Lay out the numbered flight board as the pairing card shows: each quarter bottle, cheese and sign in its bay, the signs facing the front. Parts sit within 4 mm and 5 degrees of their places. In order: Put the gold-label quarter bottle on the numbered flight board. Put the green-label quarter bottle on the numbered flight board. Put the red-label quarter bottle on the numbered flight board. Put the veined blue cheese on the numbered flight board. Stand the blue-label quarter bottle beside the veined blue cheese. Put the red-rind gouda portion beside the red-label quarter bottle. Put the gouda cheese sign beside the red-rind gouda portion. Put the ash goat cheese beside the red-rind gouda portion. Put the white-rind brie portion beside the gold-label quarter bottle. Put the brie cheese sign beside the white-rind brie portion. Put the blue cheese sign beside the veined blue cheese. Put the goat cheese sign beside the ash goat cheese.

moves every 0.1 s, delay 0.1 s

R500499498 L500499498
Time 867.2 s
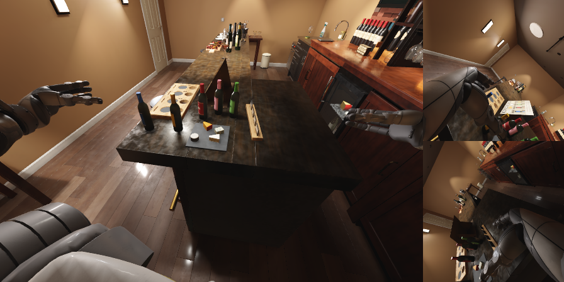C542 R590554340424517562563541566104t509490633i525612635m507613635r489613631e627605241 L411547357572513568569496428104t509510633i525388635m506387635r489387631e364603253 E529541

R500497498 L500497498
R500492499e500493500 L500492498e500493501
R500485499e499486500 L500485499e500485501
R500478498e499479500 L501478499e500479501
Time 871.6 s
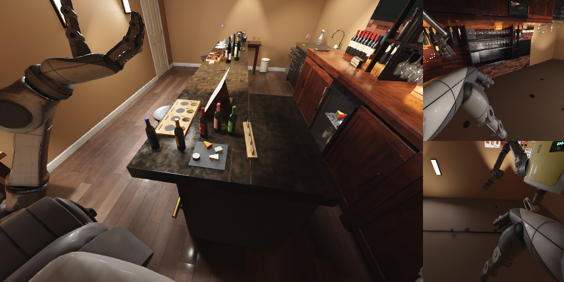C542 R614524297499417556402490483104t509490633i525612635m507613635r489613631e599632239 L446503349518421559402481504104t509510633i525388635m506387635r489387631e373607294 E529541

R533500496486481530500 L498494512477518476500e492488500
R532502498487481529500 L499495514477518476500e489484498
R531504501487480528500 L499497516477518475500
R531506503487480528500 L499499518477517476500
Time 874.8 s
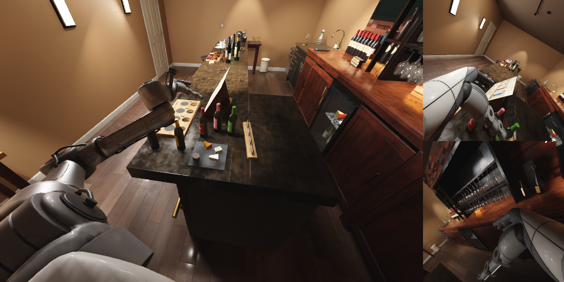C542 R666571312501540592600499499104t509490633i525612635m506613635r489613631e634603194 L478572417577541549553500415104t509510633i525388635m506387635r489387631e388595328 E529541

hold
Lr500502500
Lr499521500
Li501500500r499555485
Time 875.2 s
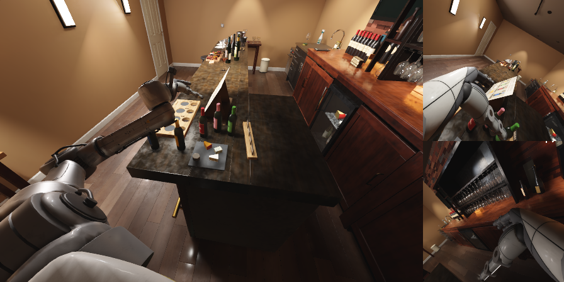C542 R666571312501540592600499499104t509490633i525612635m506613635r489613631e634603194 L478572417577541549553500415104t509510633i525388635m506387635r488402632e388595328 E529541

Lr500562458
Lr501543444
Lr502515458
hold
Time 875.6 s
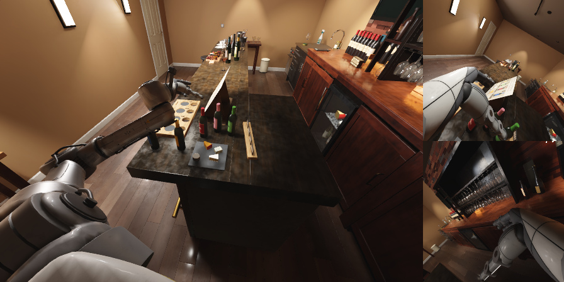C542 R666571312501540592600499499104t509490633i525612635m506613635r489613631e634603194 L478571418577541549553500415104t509510633i526388635m506387635r489457577e388595328 E529541

Lr501500494
L496498497t501496501i500502501m500502500
L480492492499499501500t501493501i500506501m500505500
L463487485498498503500t501491500i500509500m500508500
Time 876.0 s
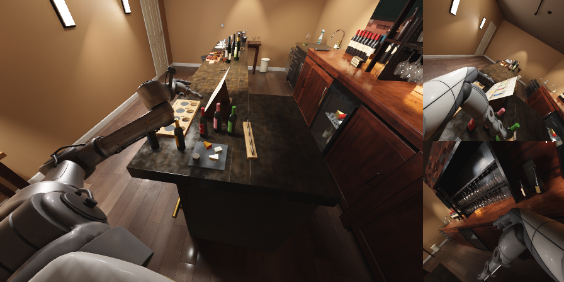C542 R666571312501540592600499499104t509490633i525612635m506613635r489613631e633603194 L475571416577541549554500416099t509506634i526391636m506390635r490457571e385593326 E529541

L453492481498497503500t502490500i500508499m500510500
L453504481498497503500t501492500m500511500
L459521485498498503500t501496500m500505500
L467535488498498503500t500498500i500504500m500504500e484514465
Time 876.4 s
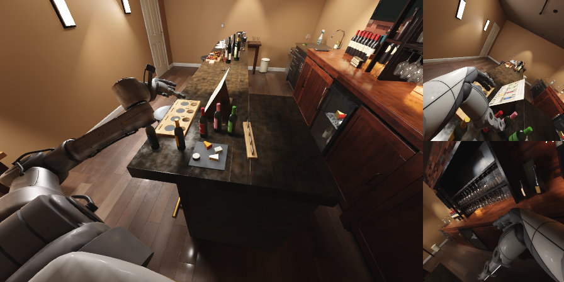C542 R666571313501540592600499500104t509490633i525612635m506613635r489613631e634603194 L455574410573546550557500418079t511496634i526400635m506402635r490457571e374590314 E529541

L474544490t500497500i500503500m500501500e490522465
L477546491499498501500t500491500i500506501m500504500r500499498e495525466
L479548492499498501500t500499500i500501500m500501500r499500500e499527468
L481548492t500502500e502526470
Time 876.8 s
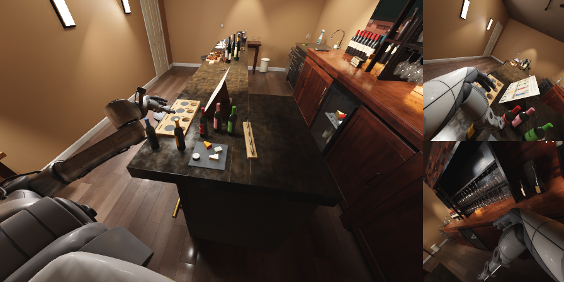C542 R666571313501540592600499499104t509490633i525612635m506613635r489613631e634603194 L446594406571548551559500419071t512491634i526404636m506404635r489457570e370600299 E529541

L483550492499499501500r500500501
L483549492499499502500
L483549493t500501500
L483549493499499501500e508521474
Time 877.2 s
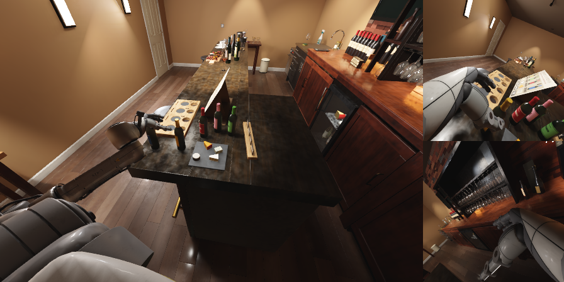C542 R666571313501540592600499499104t509490633i525612635m506613635r489613631e634603194 L440611404570550551559500420074t511494634i526403635m506404635r489457571e372610286 E529541

L483549493499499501500e509520475
L484546493499499501500e510518478
L490529495e508512487
L496511497e503505496
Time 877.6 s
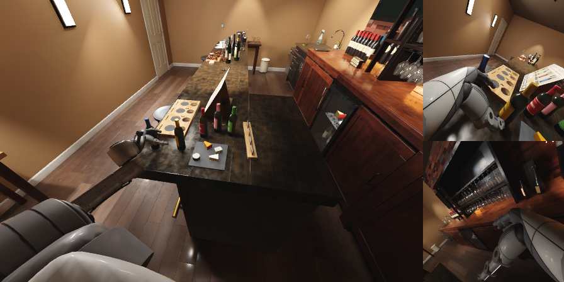C542 R666571313501540592600499499104t509490633i525612635m506613635r489613631e634603194 L434630402569551551560500420075t511494634i526403635m506404635r489456571e376617277 E529541

Le501501501
hold
hold
hold
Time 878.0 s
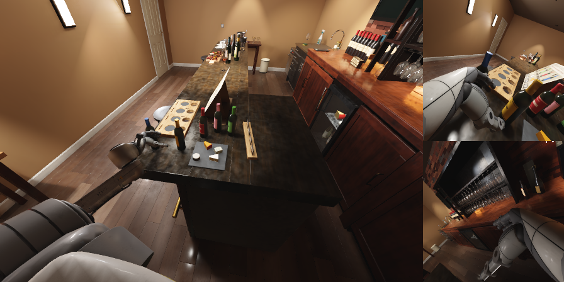C542 R666571313501540592600499499104t509490633i525612635m506613635r489613631e634603194 L434630402568552552560500420075t511494634i526403635m506404635r489456571e376617277 E529541

L499498499
hold
L499498498
hold
hold
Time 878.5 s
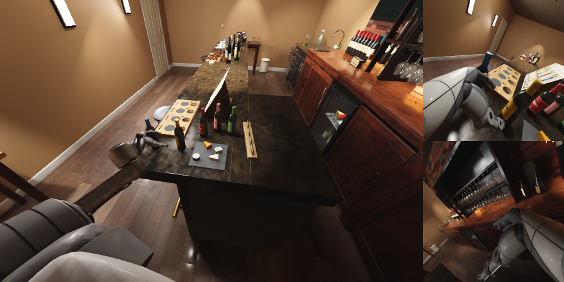C542 R666571313501540592600499499104t509490633i525612635m506613635r489613631e634603194 L434629402568552552560499420075t511494634i526403635m506404635r489456571e375617277 E529541

hold
L504500496500493501500
L508500492500487501500
L511500490500484501500e533532497
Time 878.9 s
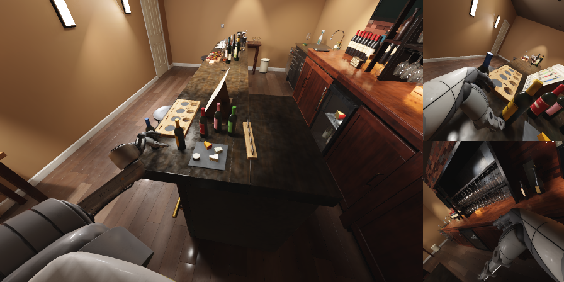C542 R666571313501540592600499499104t509490633i525612635m506613635r489613631e634603194 L435630401563552557567500426075t511494634i526403635m506404635r489456571e381623276 E529541

L511500490500485501500
L507500493
L503499497500496500500
hold
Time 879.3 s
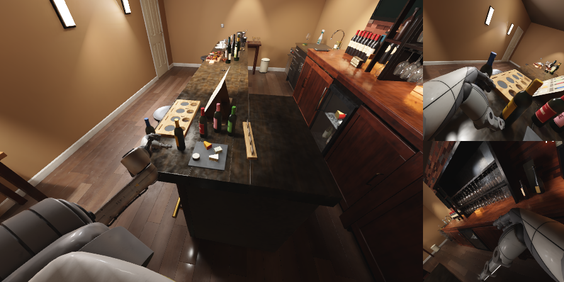C542 R666572313501540592600499499104t509490633i525612635m506613635r489613631e633603194 L437630399554553565577501436075t511494634i526403635m506404635r489456571e388630276 E529541

hold
L499500499
hold
hold
L500500499
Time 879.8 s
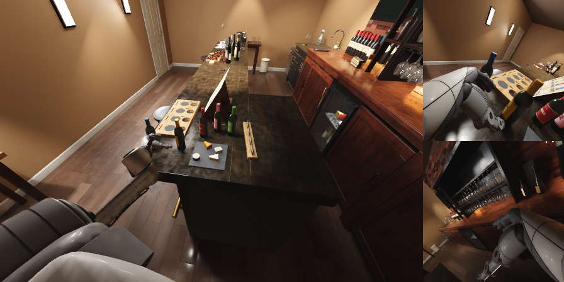C542 R666571313501540592600499499104t509490633i525612635m506613635r489613631e634603194 L437630399554553565577501436075t511494634i526403635m506404635r489456571e389630275 E529541

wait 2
L499499499
hold
L506501507
L519504523
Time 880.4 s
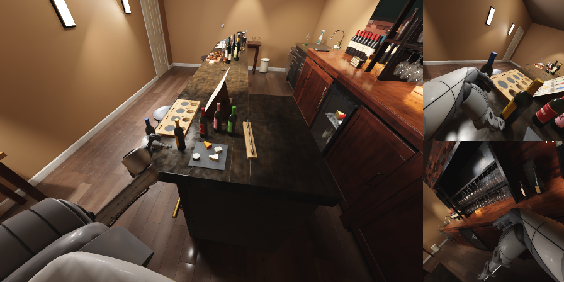C542 R666571313501540592600499499104t509490633i525612635m506613635r489613631e634603194 L438630399554553565577501436075t511494634i526403635m506404635r489456571e390631276 E529541

L527505533t500497500i500504500m500503500e524508538
L528505534t501496500i500506500m500505500e524505538
L522504527i500506500
R498498498500500500500 L516503519t501496500i500506500m500505500
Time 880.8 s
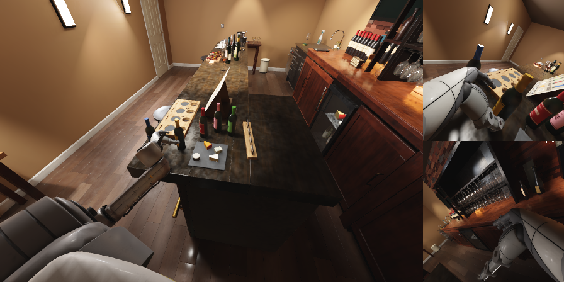C542 R666572313501540592600499499104t509490633i525612635m506613635r489613631e633603194 L448632411554553565577500436068t512492634i526408635m506407635r489456571e400633290 E529541

L509501510t501496500m500505500
Lt501496500
Li500502500m500501500
Lt500490499i500505500m500504499r500500498
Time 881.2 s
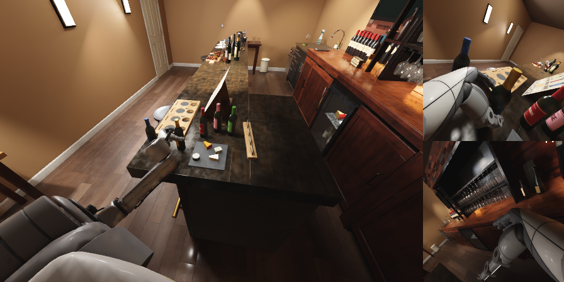C542 R666571313501540592600499499104t509490633i525612635m506613635r489613631e634603194 L452633416554553565577500436059t512487634i526412635m506412635r489456571e403634293 E529541

Lt500498500i500503500m501503500r500500501
Lt500497500i500505500m501505500r500500501
Lt500497500i500505500m500504500
Lm500505500
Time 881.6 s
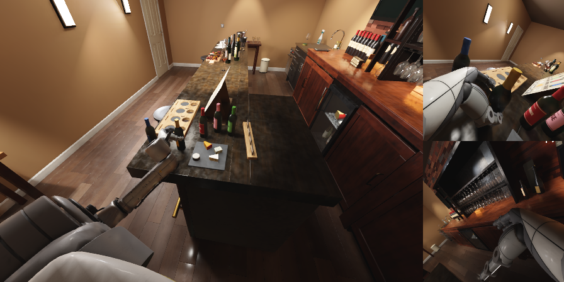C542 R666571313501540591600499499104t509490633i525612635m506613635r489613631e634603194 L452633416554553565577500436049t513483634i526418635m507417635r489456571e403634293 E529541

Lt501496500i500505500m500505500
Lt500501500i500499500m500504500
Lt500498500i500501500m500501500
Lt501483497i499508498m500506498r500500498
Lt503469492i498515497m499513496r500500497
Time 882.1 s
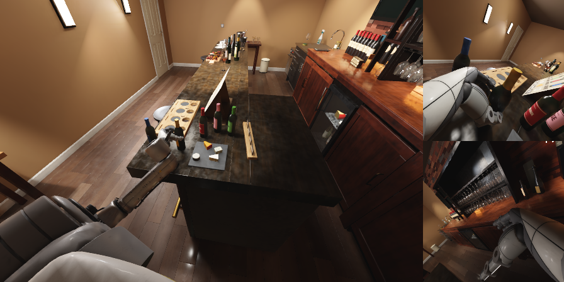C542 R666571313501540592600499499104t509490633i525612635m506613635r489613631e634603194 L452633416554553565577501436045t513481634i526420635m507421635r489456571e403634293 E529541

Lt504462488i498519496m499517494r500500497
L499496499t503463488m499517494r500500497
L499491499t504463488i498521495m499519494r500500497
L499481500t503463488r500500497e495493510
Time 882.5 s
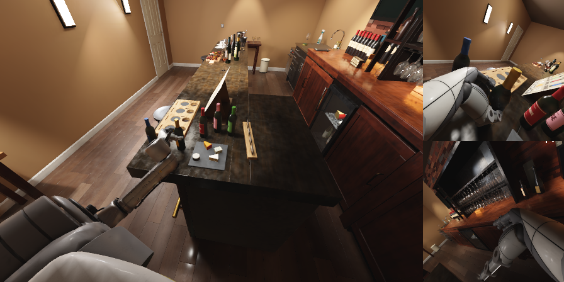C542 R666571313501540591600499499104t509490633i525612635m506613635r489613631e634603194 L451632415554553565577500436041t514478634i525421636m506422635r489456567e402634293 E529541

L500471499t503463488r500500497e492490514
L499472498t503462488i498520495r500499497
L499483498t503462488m500517494r500499497
Lt503462488r500499497
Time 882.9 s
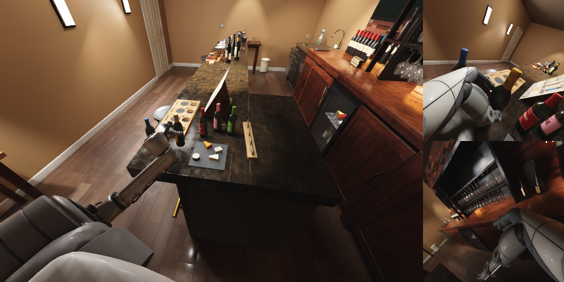C542 R666571313501540591600499499104t509490633i525612635m506613635r489613631e634603194 L451624415554553565577500436040t514479634i525422636m506423635r489456563e400631297 E529541

Lt503462487
Lt503462487r500499498
Lt503462488r500498499
Lt503462488
Lt503462488
L499497499t503462487
Lt503462487
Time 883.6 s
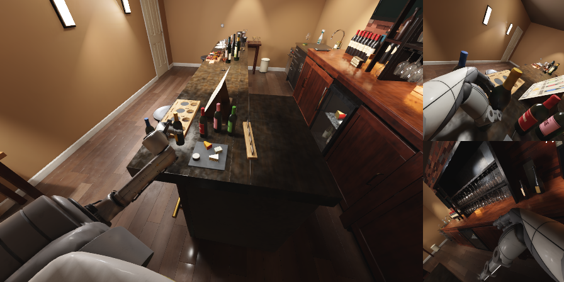C542 R666571313501540592600499499104t509490633i525612635m506613635r489613631e634603194 L451623416554553565577500436041t514479634i525422636m506422635r489453560e400631297 E529541

Lt503462488
Lt502462488
L500495498t502462488
L500476498t502462488
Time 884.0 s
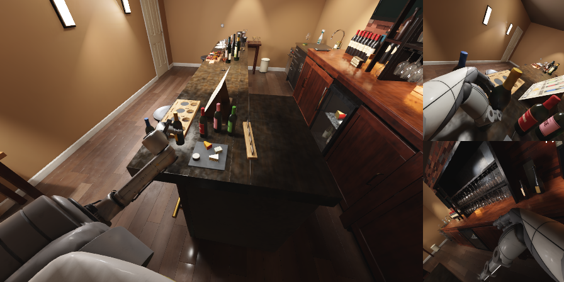C542 R666571313501540591600499499104t509490633i525612635m506613635r489613631e634603194 L452622415554553565577500436041t514479634i525422636m506422635r489453560e400631297 E529541

L499455498t502462488e494485522
L499442499t502462488e492479530
L500441499t502462488e493476532
L500441499t502462488e496475533
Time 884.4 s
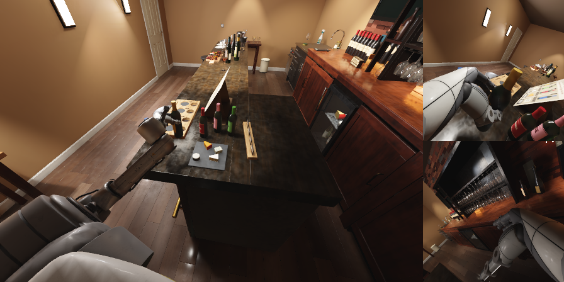C542 R666571313501540592600499499104t509490633i525612635m506613635r489613631e634603194 L451603416554553566577500436041t514479634i525422636m506422635r489453560e397624307 E529541

L500444498t502462488e498476531
L499464498t502462488e499484521
L499485498t502462487
Lt502462487
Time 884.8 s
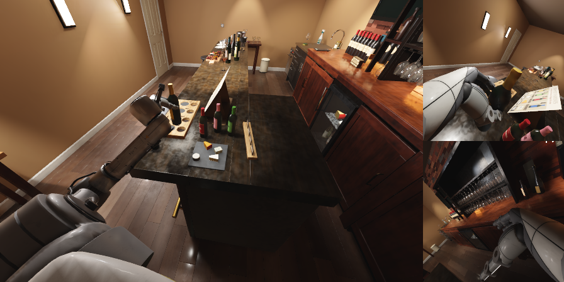C542 R666571312501540591600500499104t509490633i525612635m506613635r489613631e634603194 L451588415554553565577500436040t514479634i525422636m506422635r489453560e396617315 E529541

Lt501462488i499519495
Lt501462488
Lt501462488 B500504498
Lt501462487 B500512494
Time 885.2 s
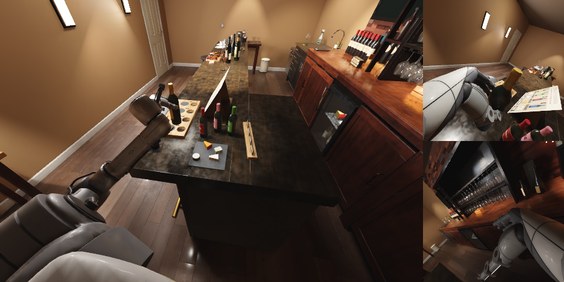C542 R666571313501540592600500499104t509490633i525612635m506613635r489613631e633603194 L451588415554553565577501436040t514479634i526422636m507422635r489453560e396617316 E529541

Lt501462487 B500521489
Lt501462487 B500530484
Lt501462488 B500538480
Lt501462488 B500547476
